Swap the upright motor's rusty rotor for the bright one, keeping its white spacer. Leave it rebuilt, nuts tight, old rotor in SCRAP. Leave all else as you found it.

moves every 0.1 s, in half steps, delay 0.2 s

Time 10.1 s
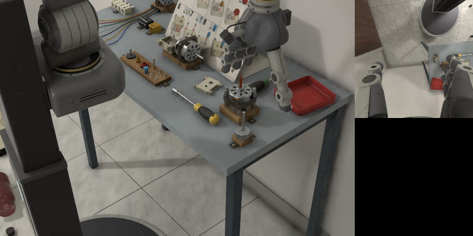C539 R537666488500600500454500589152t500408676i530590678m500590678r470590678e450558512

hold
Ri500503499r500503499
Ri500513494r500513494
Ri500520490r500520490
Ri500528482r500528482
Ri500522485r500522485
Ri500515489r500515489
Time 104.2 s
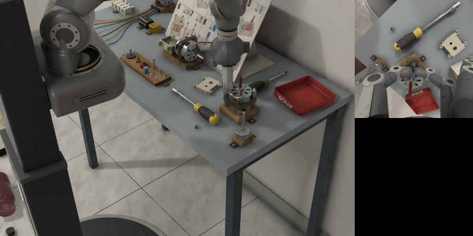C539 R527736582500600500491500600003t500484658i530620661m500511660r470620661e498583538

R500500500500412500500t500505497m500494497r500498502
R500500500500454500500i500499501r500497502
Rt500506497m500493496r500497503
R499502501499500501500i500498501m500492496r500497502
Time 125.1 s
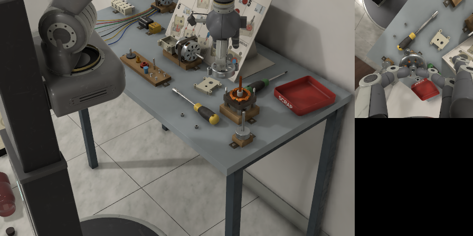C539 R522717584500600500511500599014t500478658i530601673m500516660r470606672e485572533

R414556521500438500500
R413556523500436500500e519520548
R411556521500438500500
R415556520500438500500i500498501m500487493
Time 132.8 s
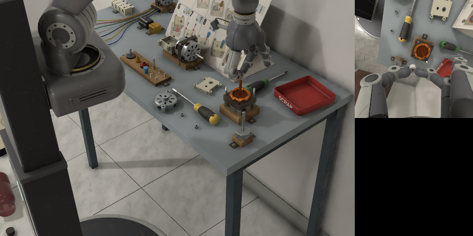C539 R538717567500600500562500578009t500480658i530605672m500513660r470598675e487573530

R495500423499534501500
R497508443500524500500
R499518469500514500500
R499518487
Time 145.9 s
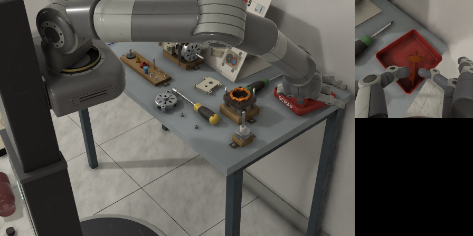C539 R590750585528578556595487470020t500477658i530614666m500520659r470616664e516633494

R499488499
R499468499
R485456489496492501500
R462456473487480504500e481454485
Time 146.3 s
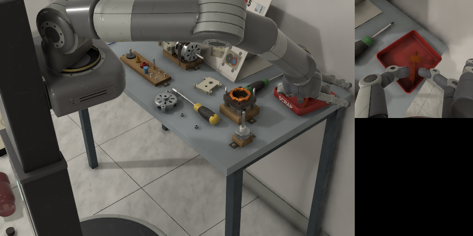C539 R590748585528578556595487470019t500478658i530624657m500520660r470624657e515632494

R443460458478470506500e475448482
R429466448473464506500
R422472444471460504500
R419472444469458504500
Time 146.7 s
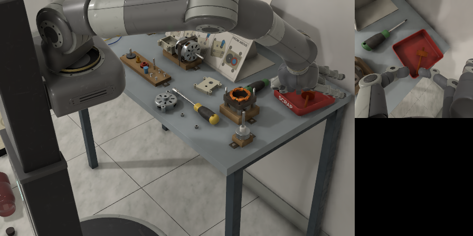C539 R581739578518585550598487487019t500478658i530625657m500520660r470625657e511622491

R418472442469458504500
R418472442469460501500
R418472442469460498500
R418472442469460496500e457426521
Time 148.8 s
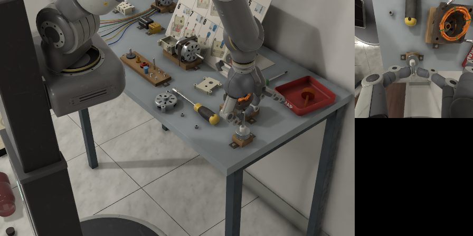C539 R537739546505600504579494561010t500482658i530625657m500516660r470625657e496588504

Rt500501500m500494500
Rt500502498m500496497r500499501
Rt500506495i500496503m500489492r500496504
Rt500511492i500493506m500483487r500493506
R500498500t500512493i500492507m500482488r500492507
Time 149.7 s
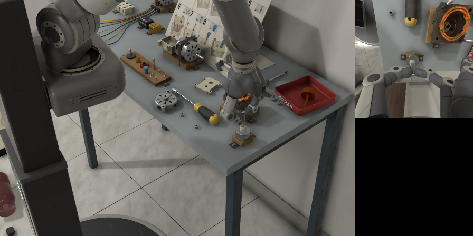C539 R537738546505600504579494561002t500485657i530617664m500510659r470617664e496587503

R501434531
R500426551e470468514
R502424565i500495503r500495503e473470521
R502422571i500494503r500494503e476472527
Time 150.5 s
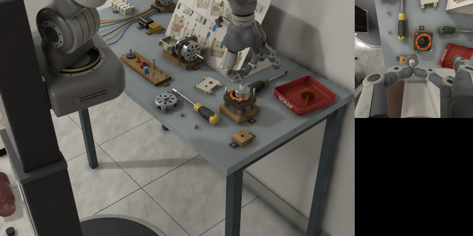C539 R538711564505600504579494561002t500485657i530600674m500510660r470600674e484575509

R502522552e537520529
R503568533e554538524
R502586514500500500500e554542518
R499578501
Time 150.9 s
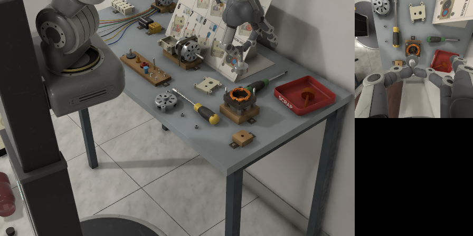C539 R538704578505600503579494561001t500485657i530597676m500510660r470597676e486574516

R497560497
R499542499
R500526500
R500516500
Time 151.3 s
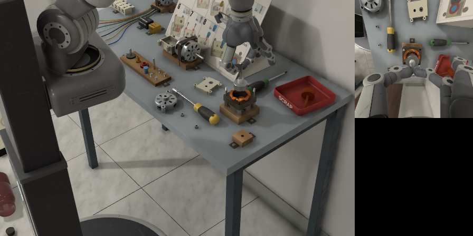C539 R538721580504600503579495561002t500485657i530597676m500510660r470597676e496582520

R499510499
hold
R501500499
hold
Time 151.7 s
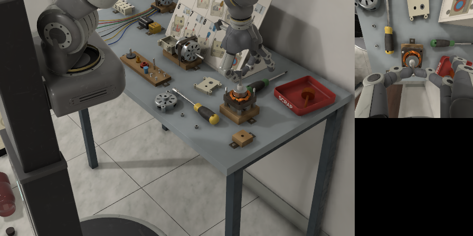C539 R538726580504600503579494561001t500485657i530597676m500510660r470597676e498584521

hold
hold
R499500501
R497502503
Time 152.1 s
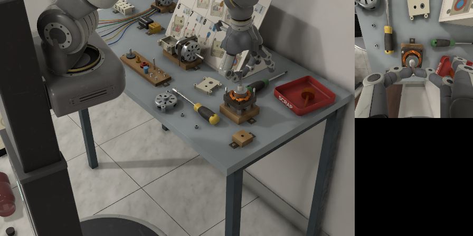C539 R539726580504600503579494561001t500485657i530597676m500510660r470597676e498585521

R497504503
R499504501
R500504500
R500506500
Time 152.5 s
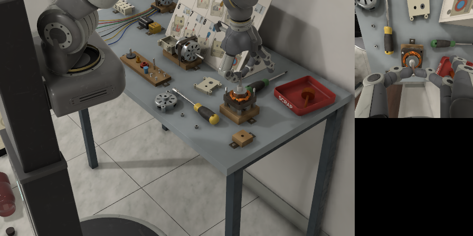C539 R538727580505600503579494561001t500485657i530597676m500510660r470597676e499585522

R500506500
R500506500
hold
hold
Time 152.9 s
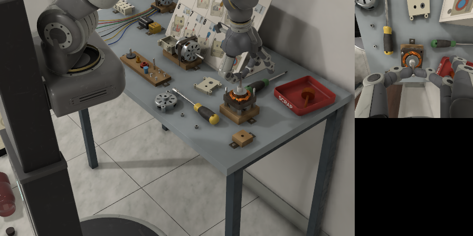C539 R538728580505600503579494561001t500485657i530597676m500510659r470597676e499585522

hold
R499502501
R501500501
R500500503
R497500503
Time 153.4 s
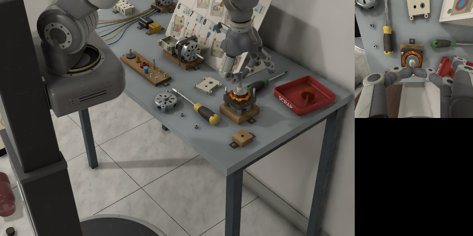C539 R538728580505600503579494561001t500485657i530597676m500510659r470597676e500586522

R496500501
R496500498
hold
R499500496
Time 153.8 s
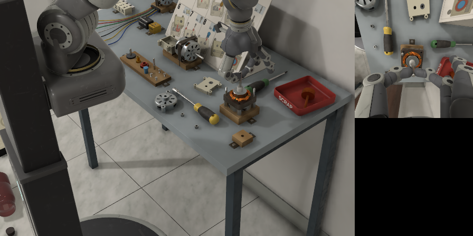C539 R538727581505600503579494561001t500485657i530597676m500510659r470597676e499585522

hold
R503500497
R504500499
R504500502
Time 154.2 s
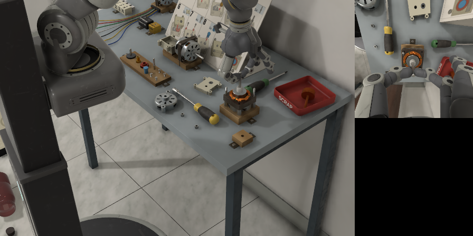C539 R538728580505600504579494561001t500485657i530597676m500510659r470597676e499585522

hold
R501500504
R499502501
R497504500
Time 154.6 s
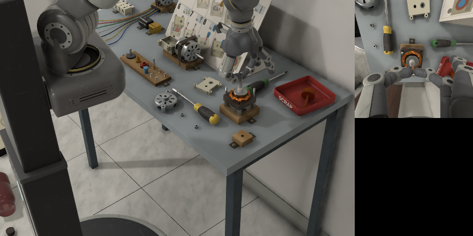C539 R539728580504600503579494561002t500485657i530597676m500510660r470597676e500586522

hold
R499500499
hold
hold
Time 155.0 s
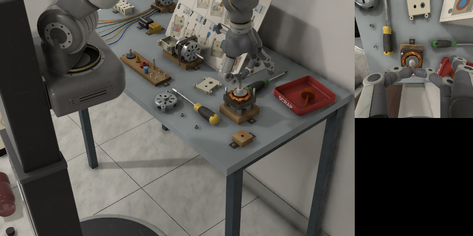C539 R538729580504600503579494561002t500485657i530597676m500510660r470597676e500586522

R500504500
R500512500
R500512500
R499508501
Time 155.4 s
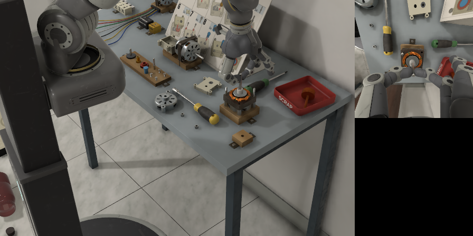C539 R538729580504600503579494561001t500485657i530597676m500510660r470597676e500586522

R499504501
hold
hold
R501500499t500508495i500499500m500485491r500499500
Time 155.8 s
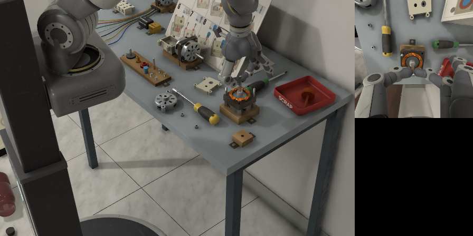C539 R538731580505600503579494561001t500485657i530597676m500510660r470597676e501587523

Rt500503498m500495497
Rt500499500i500501500m500501500r500501500
Rt500498500i500501500m500502500r500501500
Rt500497500m500503500
Rt500496500m500503500
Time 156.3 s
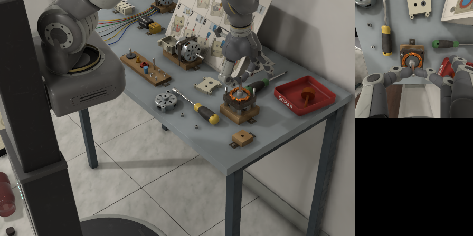C539 R538731580505600503579494561004t500484657i530597676m500512660r470597676e501587523

Rt500487502i500513492m500514500r500513492
Rt500487500i500516490r500516490
Rt500491501i500516490r500516490
Rt500496500i500517488r500516489
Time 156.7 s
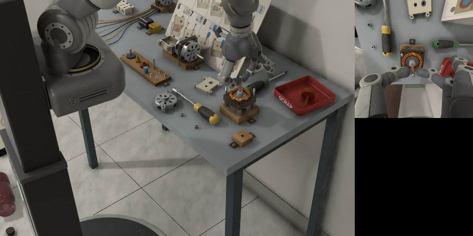C539 R538731580505600503579494561019t500477658i530602673m500519660r470602673e501587523

Rr500512491
Ri500509492r500509492
Ri500505496r500505496
hold
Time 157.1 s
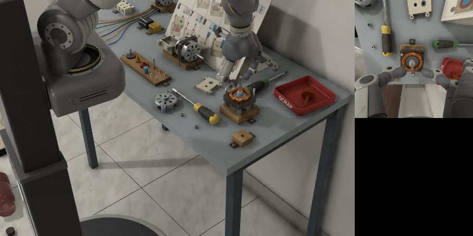C539 R538731580505600503579494561032t500471658i530621660m500527660r470621660e501587523

R500496500
R500480500t500501500e491492490
R496462501500498500500e482482484
R483458505500484500500
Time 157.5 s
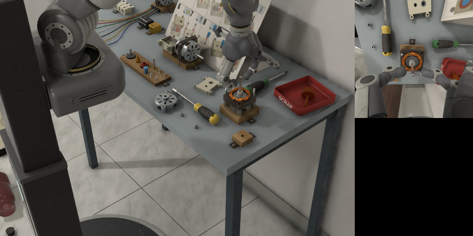C539 R538731580504600503579494561033t500471658i530625657m500527660r470625657e501587523

R467466508499468501500
R447490513499452501500
R434512517499440501500
R430524518499434501500
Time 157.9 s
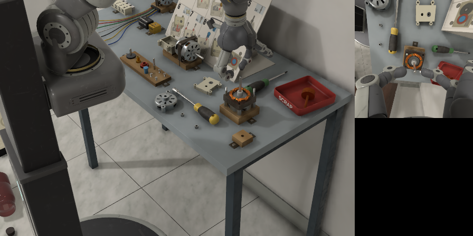C539 R533723582504600504568495573032t500471658i530625657m500527660r470624657e497583520

R428526519499432501500e512512508
R427526518497432503500e512512511
R427524518499434501500e512510519
R428524519497434500500e511508527
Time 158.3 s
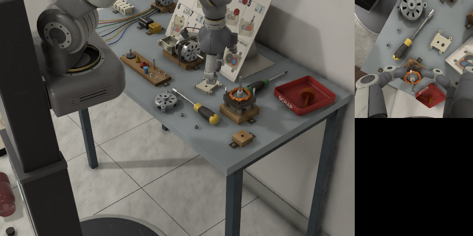C539 R517728586501600504523496597032t500471658i530625657m500527660r470624657e497583522

R428524519497432500500
R427526518497432500500
R427526518499434501500
R427524518499434501500
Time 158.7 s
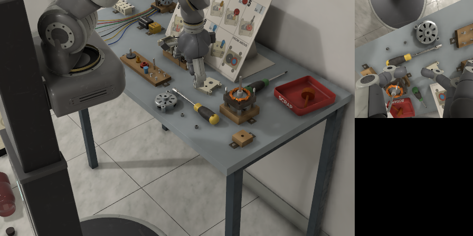C539 R502733590500600502472498596032t500471658i530625657m500527660r470624657e500585528

R430524518499436499500e509514549
R436522515499442499500
R446522512499450499500
R466526507500468500500
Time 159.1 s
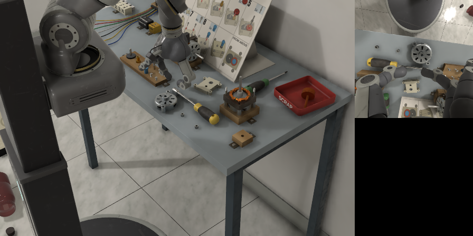C539 R486739593500600500429500570032t500471658i530625657m500527660r470624657e502588538

R483526505500484500500
R496518501
hold
R500502500
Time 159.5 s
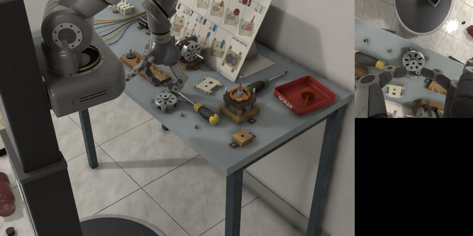C539 R479744595500600500415501553032t500471658i530625657m500527660r470624657e503591547

R500500500
hold
hold
hold
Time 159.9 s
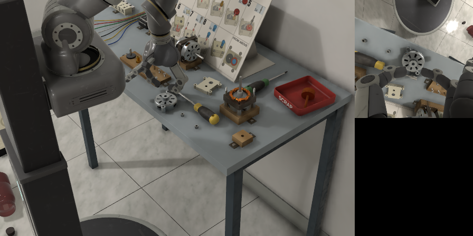C539 R479745595501600500416501554032t500471658i530625657m500527660r470624657e504592548

R500522500
R500542500
R500542503
R500530500
R499516499
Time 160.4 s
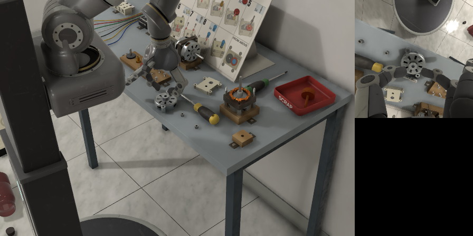C539 R479748595500600500416500554032t500471658i530625657m500527660r470624657e506596551

hold
hold
hold
Rt500504500m500496500
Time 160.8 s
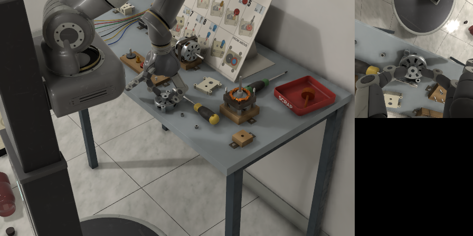C539 R479754595500600500416500554032t500471658i530625657m500527660r470624657e508600553

Rt500505500m500495500
Rm500495500
Rt500504500m500495500
Rm500495500
Rt500503500m500495500
